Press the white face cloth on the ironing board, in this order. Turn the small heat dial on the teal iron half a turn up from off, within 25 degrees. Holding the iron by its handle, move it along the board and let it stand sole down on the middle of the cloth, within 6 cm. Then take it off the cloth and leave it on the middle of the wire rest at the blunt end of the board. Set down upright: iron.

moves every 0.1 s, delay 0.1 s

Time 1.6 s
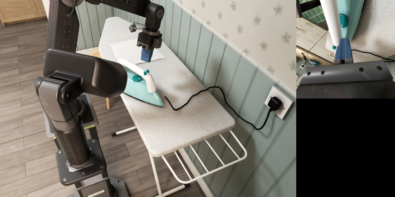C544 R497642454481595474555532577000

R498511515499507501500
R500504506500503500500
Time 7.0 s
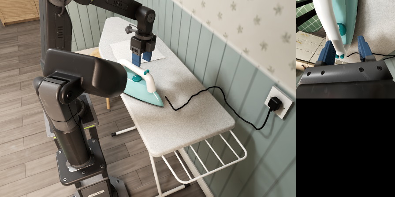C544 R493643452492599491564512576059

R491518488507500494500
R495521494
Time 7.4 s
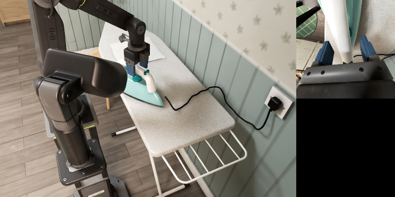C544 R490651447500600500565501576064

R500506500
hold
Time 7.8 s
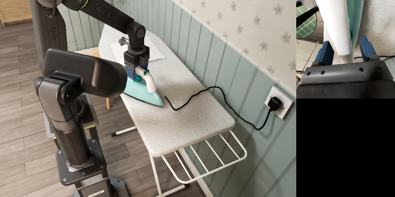C544 R489653447500600500565500576064

R500500500
R500500500500500500460
R500500500500500500460
R500500500500500500460
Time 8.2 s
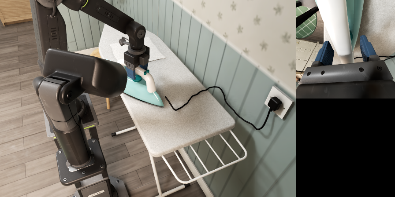C544 R489654447500600500565500576064

hold
R500500500500500500460
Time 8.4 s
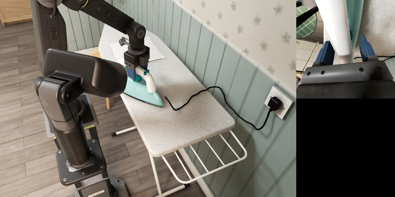C544 R489654447500600500565500576051

R500500500500500500460
R500500500500500500462
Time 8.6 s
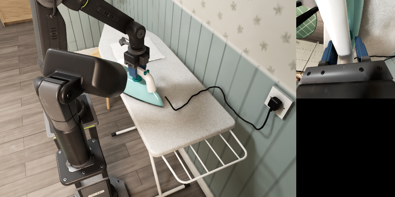C544 R489654447500600500565500576034

hold
hold
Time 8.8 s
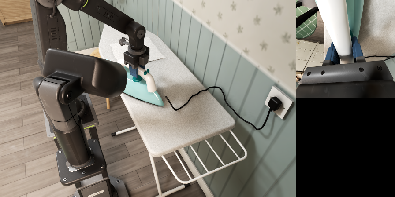C544 R489654447500600500565500576029

hold
R500497501
R500493501
R500487506
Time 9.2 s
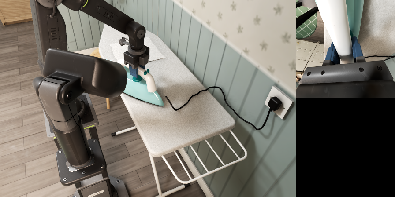C544 R489654447500600500565500576029

R500480515
R500479528
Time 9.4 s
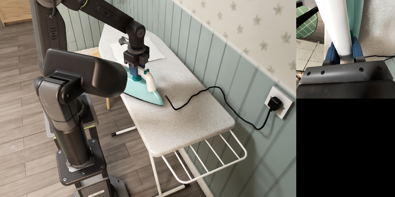C544 R489652448499600499565501576029

R499479541
R498485550
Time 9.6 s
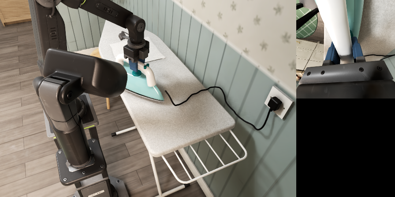C544 R489648455499600499565501576029

R497491554
R496496555
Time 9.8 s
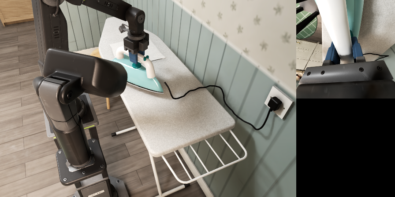C544 R488646466499600499565501576029

R496496556
R497496556
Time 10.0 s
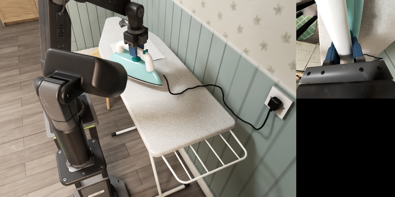C544 R487646478499600499565501576029

R498496556
R498496556
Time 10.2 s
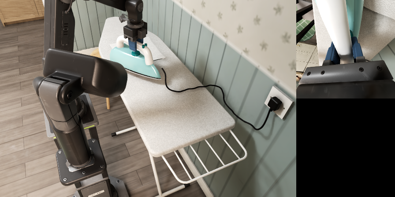C544 R487646486499600499565501576029

R497496556
R497496555
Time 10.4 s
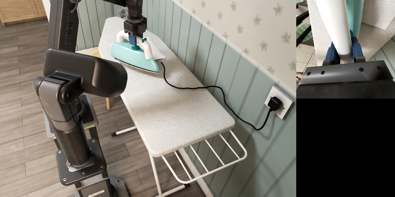C544 R486646498499600499565501576029

R497497555
R497498552
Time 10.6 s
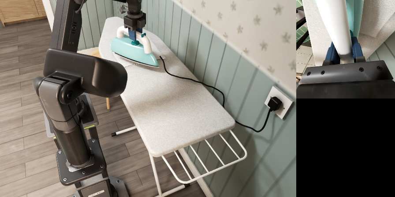C544 R485646509499600499565501576029

R498501548
R499503539
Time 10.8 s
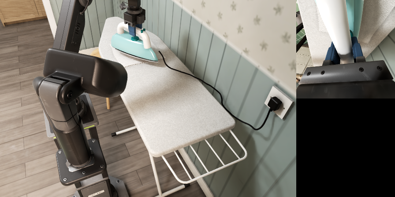C544 R484646523499600499565501576029

R499506528
R499507517
